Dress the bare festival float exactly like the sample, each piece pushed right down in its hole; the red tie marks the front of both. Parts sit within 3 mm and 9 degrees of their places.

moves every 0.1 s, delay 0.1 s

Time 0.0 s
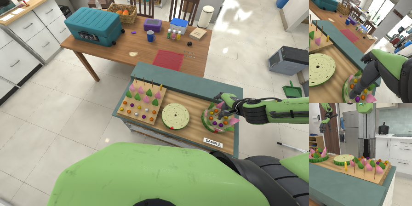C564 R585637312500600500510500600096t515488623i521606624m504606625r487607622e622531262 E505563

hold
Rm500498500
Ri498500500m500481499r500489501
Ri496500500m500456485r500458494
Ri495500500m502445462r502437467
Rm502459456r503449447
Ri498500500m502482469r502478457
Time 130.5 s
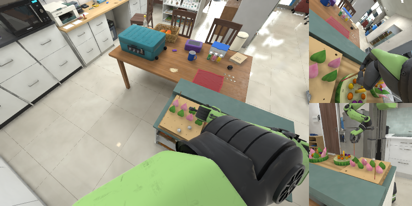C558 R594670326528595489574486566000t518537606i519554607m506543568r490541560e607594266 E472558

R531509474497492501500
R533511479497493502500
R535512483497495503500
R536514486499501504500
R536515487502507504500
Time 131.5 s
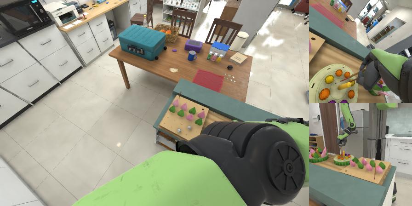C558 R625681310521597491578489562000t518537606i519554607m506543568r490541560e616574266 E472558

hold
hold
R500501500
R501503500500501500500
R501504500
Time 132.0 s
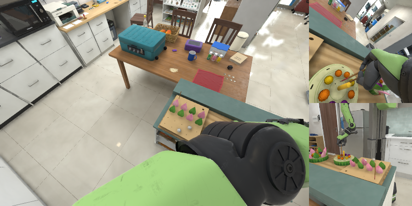C558 R625682309521597491578489562000t518537606i519554607m506543568r490541560e616574265 E472558

R500503501
hold
hold
hold
R500500500
R500501500500501500500
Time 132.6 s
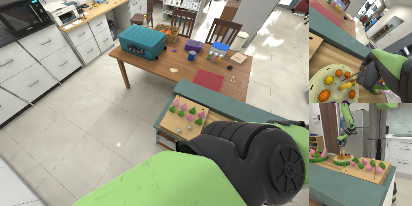C558 R625683310521597491579489561000t518537606i519554607m506543568r490541560e615576264 E472558

R500502500
R500503500500501500500
R500503500
R500502500500501500500
R500501500
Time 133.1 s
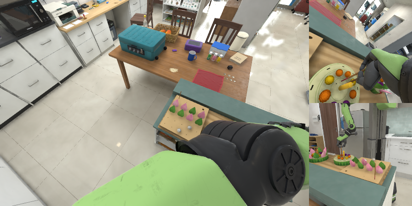C558 R625684310520597491579489560000t518537606i519554607m506543568r490541560e615578263 E472558

hold
R500500500
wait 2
R500501500500501500500
R499503500500502499500
R499505500500503498500
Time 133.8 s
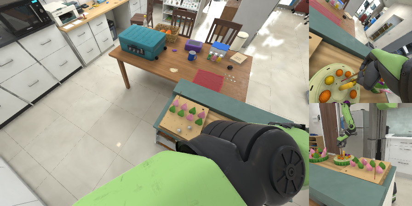C558 R626685310521597491580489559000t518537606i519554607m506543568r490541560e615579262 E472558

R498505500500503498500
R498506500500503499500
R498506500500503499500
R499506500500503500500
R499506500500502500500
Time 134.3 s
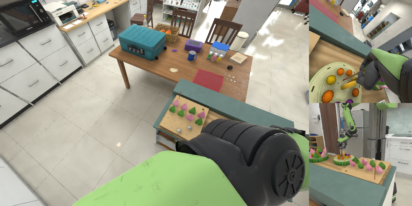C558 R625688310522597489583487554000t518537606i519554607m506543568r490541560e612585259 E472558

R500506500500502500500
R500505500500502500500
R500503500
R500501500500501500500
R500500500
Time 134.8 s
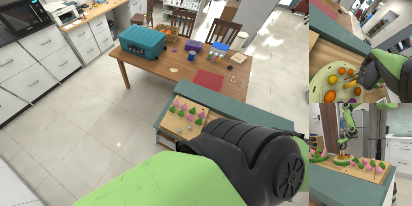C558 R625690310522597488585487552000t517537605i519554607m506543568r490541560e610589258 E472558

hold
Rt501502499i500499500r500500501
Rt500501500r500500501
Rt500499500i500501500r500500499
Rt500498500i500502500r500500499
Rt500496500i500503500
Rt500495500i499504500
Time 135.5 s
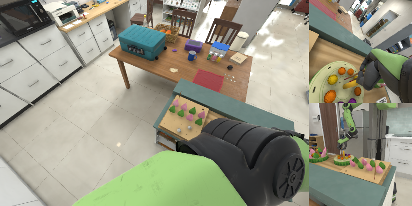C558 R625690309521597488585487551000t518537605i519555608m506543568r490541560e610589258 E472558

Rt500497500i499504500
Rt500499500
hold
hold
R500499500
R500494500501499499500
